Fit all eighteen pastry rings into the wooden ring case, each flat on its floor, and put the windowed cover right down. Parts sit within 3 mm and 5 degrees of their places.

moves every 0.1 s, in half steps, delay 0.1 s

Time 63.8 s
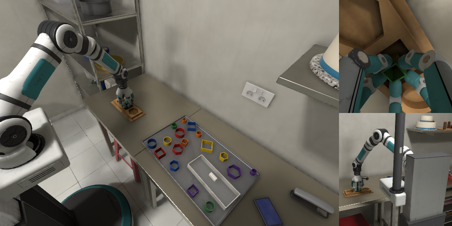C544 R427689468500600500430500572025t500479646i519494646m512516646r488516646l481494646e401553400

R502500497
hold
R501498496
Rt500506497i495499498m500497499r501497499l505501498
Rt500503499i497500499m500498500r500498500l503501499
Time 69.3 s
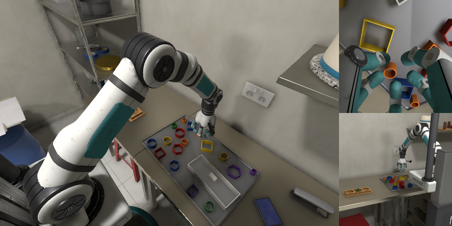C544 R550667388500600500434500575034t500475646i524493647m515520647r485520647l476492647e492541332

B505484500
R497498500
hold
hold
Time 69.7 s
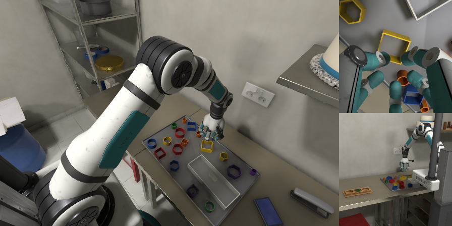C544 R555667385500600500434500575034t500475646i524493647m515520647r485520647l476492647e496541330

hold
hold
R515498486
R531498476500502500500
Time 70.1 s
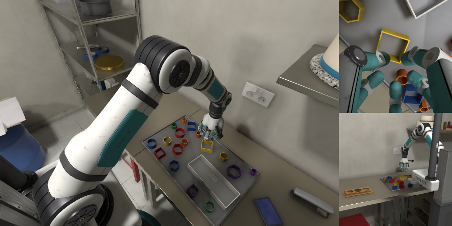C544 R555667385500600500434500575034t500475646i524493647m515520647r485520647l476492647e497541330

R553498462
R572498451500502500500
R582498444
R586498439500502500500
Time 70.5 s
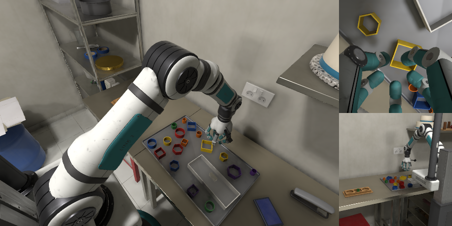C544 R567667377500600500435500576034t500475646i524493647m515520647r485520647l476492647e503545326

R589498439
R587500441501502498500
R587500441
R587500441500502500500
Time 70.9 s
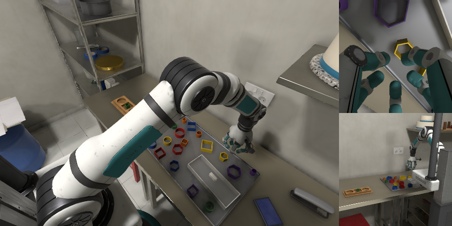C544 R586667364500600500436500577034t500475646i524493647m515520647r485520647l476492647e513552320

R586510442498502499500
R581528446500502497500
R562550457
R543566470500502500500
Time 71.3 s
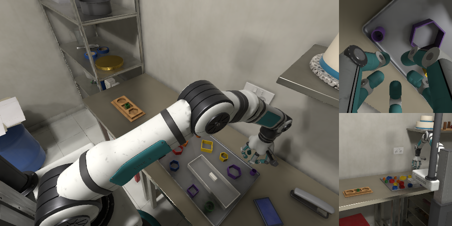C544 R605671352500600500437500577034t500475646i524493647m515520647r485520647l476492647e522565315

R522560484
R508544493
R500520497
hold
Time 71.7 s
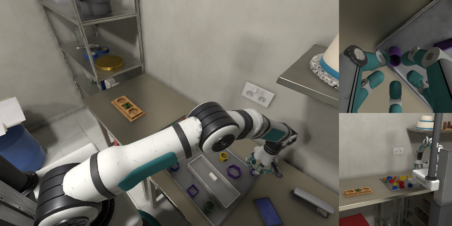C544 R609683349499600500437500578034t500475646i524493647m515520647r485520647l476492647e525574315

R498498499
hold
R498500499t500502500i499500500r501499500l501500500
R500508497t500503499i495501498m497496498r503497498l504501498
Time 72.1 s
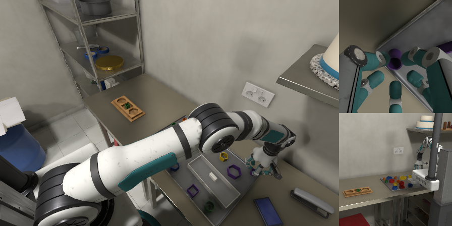C544 R609684349500600500437500578033t500475646i524493647m515520647r486520647l476492647e525574315

R500520493t500501500i499500500m499500500r500499500l501500500
R500526493501500498500
R500526497r499501501
R498514499
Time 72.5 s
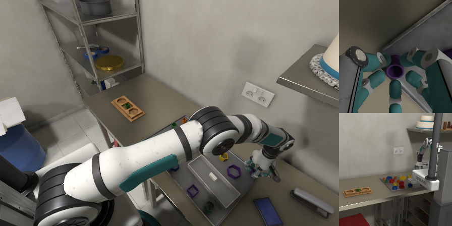C544 R610689348500600500437500578031t500476646i523493647m513519647r486519646l478492646e526577315

Rm501500500
hold
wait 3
R497498500
hold
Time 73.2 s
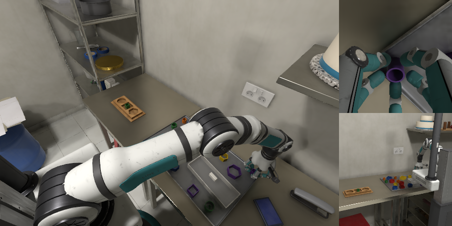C544 R609690348500600500437500578031t500476646i523493647m514519647r486519647l478492646e526577315

R497498500
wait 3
Rt500503500i496501500m498497500r502497500l503501500
Rt500505500i495502500m497496500r503496500l504502500
Ri495502500m497496500r503496500l505502500
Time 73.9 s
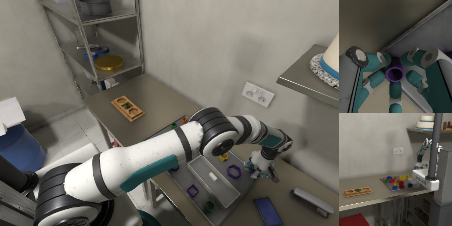C544 R609690349500600500437500578029t500478646i521493647m513518647r487518647l479493647e526577315

Rt500501500i498501499m498498499r501499499l501501499
Rt500504498i494502497m496495497r504495497l506502497
Rt500505497i492502496m495493496r505493496l507502496
R498488499
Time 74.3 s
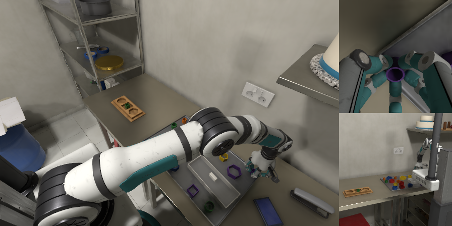C544 R609690349500600500437500578021t500481646i518494646m511515646r489515646l482494646e526577315

R498470499t500504498r504495497
R493442502500502500500m496495497
R484418508
R467412520500504500500
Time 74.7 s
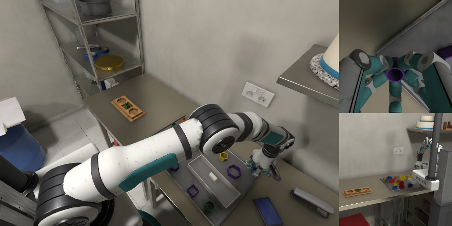C544 R609681349500600500438500578020t500481646i517494646m510514646r489515646l482494646e524569315

R442422534500506500500
R422446547499508502500
R411472555499508502500
R404490558500508500500
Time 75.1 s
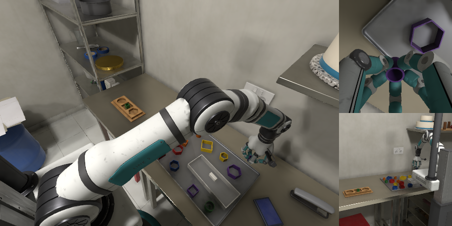C544 R596667357500600500442500581020t500481646i517494646m510514646r489515646l482494646e514553318

R404496558500508500500
R404498558500506503500
R404498558500506503500
R405498556500508500500
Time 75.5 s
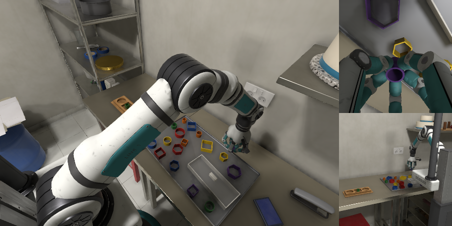C544 R575667370500600500446500584020t500481646i517494646m510514646r489515646l482494646e504544324

R405498556500508500500
R405498559502508501500
R405498559502508501500
R405498556500506500500
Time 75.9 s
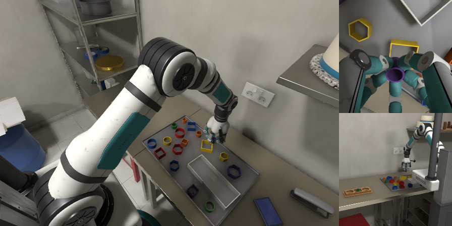C544 R554667384501600500451500587020t500481646i517494646m510514646r489515646l482494646e495540330

R405498556499506502500
R408498556502508501500
R410498553502508501500
R423498542502506501500
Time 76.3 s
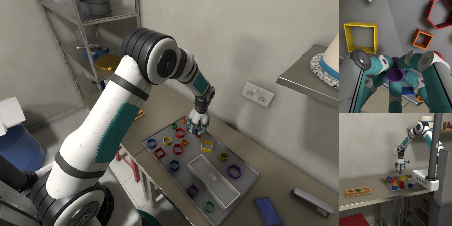C544 R534667396501600500456501590020t500481646i517494646m510514646r489515646l482494646e485537336

R445496534502506501500
R468498519502506501500
R486498505
hold
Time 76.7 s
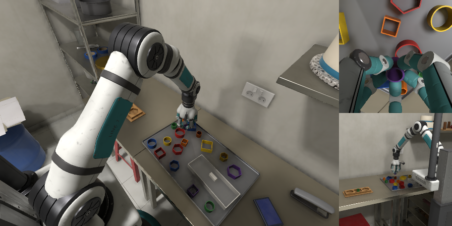C544 R524667403501600500460500592020t500481646i517494646m510514646r489515646l482494646e481537338

hold
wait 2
Ri493503497m497494497r504495497l506503497
R502498497
hold
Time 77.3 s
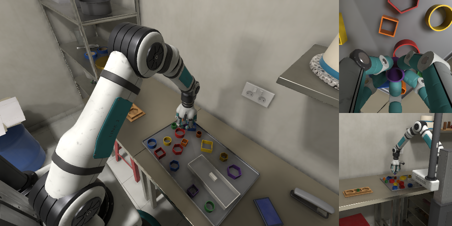C544 R524667403500600500460500592020t500481646i517494646m511514646r489515646l482494646e482537338

hold
hold
B500504500
B499514500
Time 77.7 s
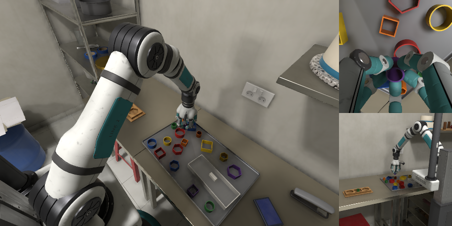C544 R524667403500600500460500592020t500481646i517495646m511514646r489515646l482494646e481537338

B498527500
B497539500
R494498501498500499500 B497548500
B497551500
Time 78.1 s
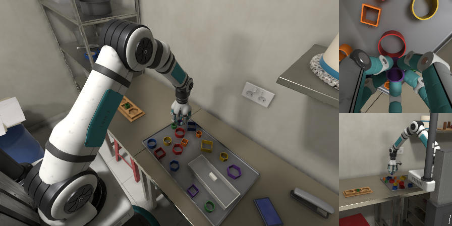C544 R513667414500600500460500592020t500481646i517495646m511514646r489515646l482494646e470537349

B498547500
B498539500
R504498495 B498528500
B499515500
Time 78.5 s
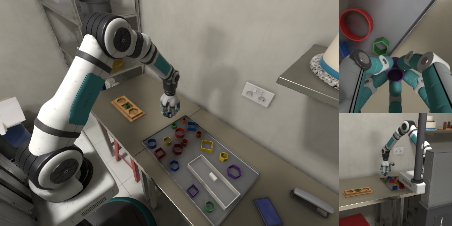C544 R500667426501600500460501592020t500481646i517495646m511514646r489515646l482494646e458537361

hold
hold
hold
Rt500503499i493503496m496495497l506502497
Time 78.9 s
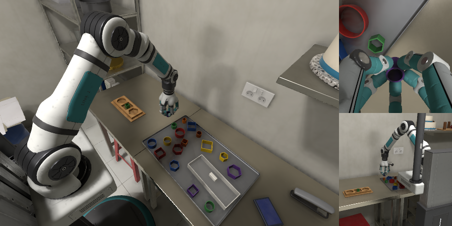C544 R500667427500600500460500592020t500481646i517495646m511514646r489515646l482494646e458537362

hold
hold
hold
R485498506500504500500
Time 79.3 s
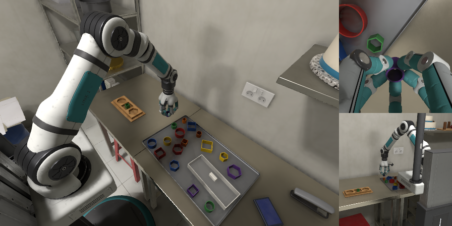C544 R500667427500600500460500592020t500481646i517495646m510514646r489515646l482494646e457537362

R467498518500506500500
R446498532500506500500
R429498541500508500500
R418498549500508500500
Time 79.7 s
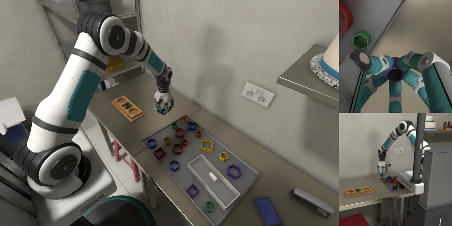C544 R489667434501600499465501594020t500481646i517495646m510514646r489515646l482494646e452538366

R413498552502506501500
R410498553502506501500
R410498553500508500500
R412496554500508500500
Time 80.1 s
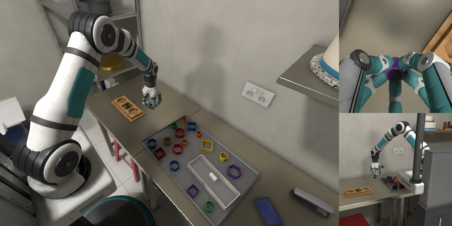C544 R470667446501600499470501595020t500481646i517495646m510514646r489515646l482494646e444540371

R413498552502508501500
R412498551502506501500
R412498551502506501500
R410496553502508501500
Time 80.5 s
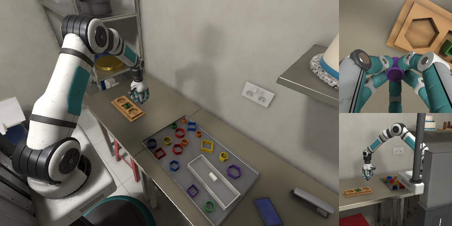C544 R451667458501600500475501597020t500481646i517495646m510514646r489515646l482494646e435544377

R410498553500508500500
R412498554500508500500
R412500554502506501500i493502496
R413506552502506501500
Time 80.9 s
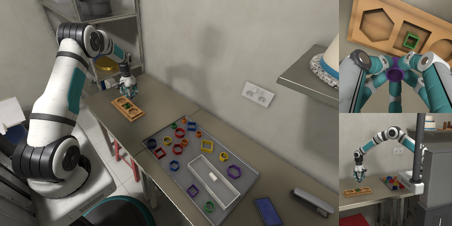C544 R431667470501600499481501598020t500481646i517495646m510514646r489515646l482494646e426551383

R416516549502506501500
R429538541502506501500
R447554530502506501500
R471554516
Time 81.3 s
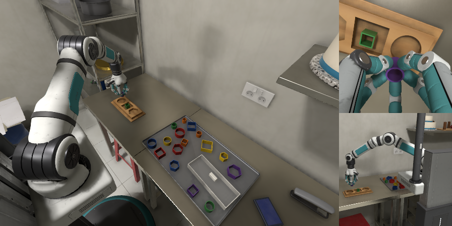C544 R416675480501600499486501599020t500481646i517494646m510514646r489515646l482494646e419564390

R486540505
R498520499
hold
hold
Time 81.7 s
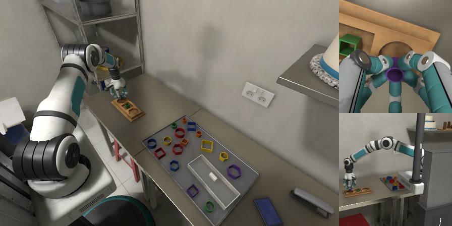C544 R415681481500600500486500599020t500481646i517494646m510514646r489515646l482494646e418568391

R500498497
hold
R498498499
R497500500
R498504499
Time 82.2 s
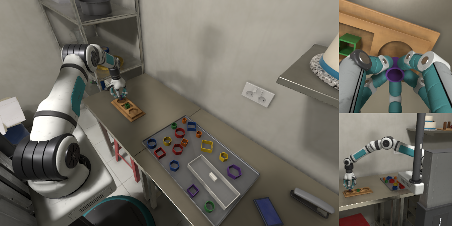C544 R414681481500600500486500599020t500481646i517494646m510514646r489515646l482494646e418569391

R500508497
R500508497
R500508497
R500508497
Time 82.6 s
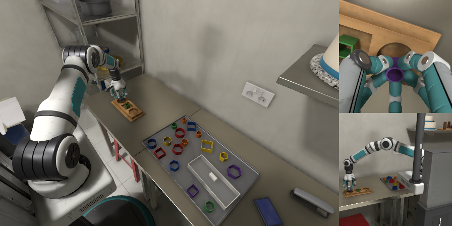C544 R414684481500600500486500599020t500481646i517494646m510514646r489515646l482494646e418571392

R500508497
R500508497
R501508496
R501510496
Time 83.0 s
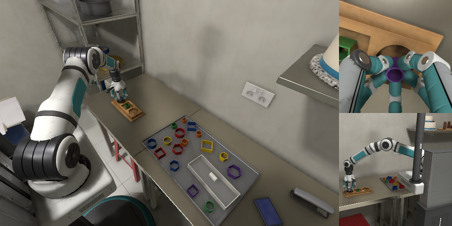C544 R414686481500600500486500599020t500481646i517494646m510514646r489515646l482494646e418572392

R500510497
R500508497
R500506497
R500506497
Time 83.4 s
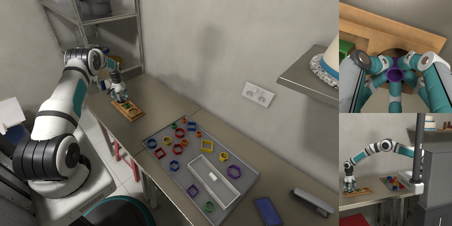C544 R414688481500600500486500599020t500481646i517494646m510514646r489515646l482494646e418574393

hold
R500500497
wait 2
Rt500503499i495501498m498496498r504496498l505502498
Rt500501499i498500499m499499499r501499499l502501499
Rt500499500i501500500m500501500r500501500l499500500
hold
R500498497t500499500i501500500m501501500r499501500l499500500
Rt500499500l499500500
Rt500497500i503499500m502502500r498502500l497499500
Rt500494500i506498500m504506500r496505500l494498500
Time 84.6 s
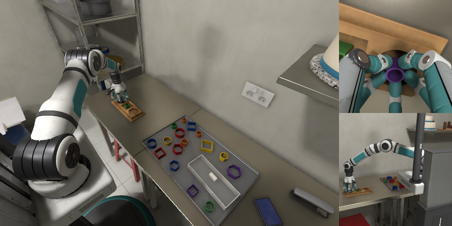C544 R414689481500600500486500599024t500479646i519494646m512516646r488516646l480494646e418574393

Ri506498500
Rt500496500r497504500
Ri503499501l498499501
Rm501501501
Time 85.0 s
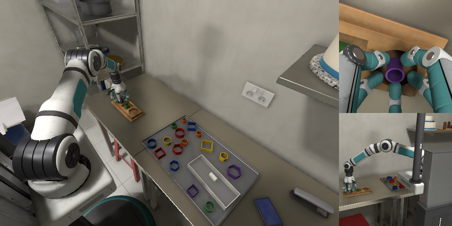C544 R414689481500600500486500599036t500473646i525492646m515521646r484521646l475492646e418574393

R500494497m501501501r500501501
R500478497
R502458497
R512430491
